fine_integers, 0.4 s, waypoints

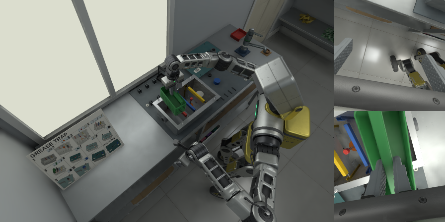R 543 -15 320, -8 6 -99, 61 79 0, 13. L 382 292 263, 24 -19 -95, -43 -90 7, 110. Base. Camera 373 623 1219, 16 -49 -86, -95 -32 1
54301,-1452,32039,-9874,-28806,-484,1306,38171,29171,26307,29042,-6422,4262,11000,0,0,0

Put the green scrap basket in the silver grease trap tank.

53472,978,29461,-7974,-29372,-374,627,38187,29125,26309,29039,-6423,4260,11000,-1,1,0
